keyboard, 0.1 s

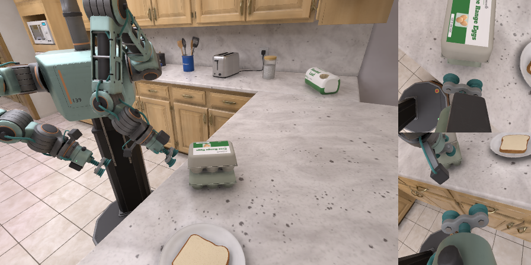R -321 408 535, 77 64 1, 2 0 -100, 40. L -108 409 572, 65 76 0, -9 8 -99, 40. Camera 517, -3 48 87, 100 6 0

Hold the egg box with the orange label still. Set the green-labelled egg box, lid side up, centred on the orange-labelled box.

L> d2 f8 k2 q2 l1
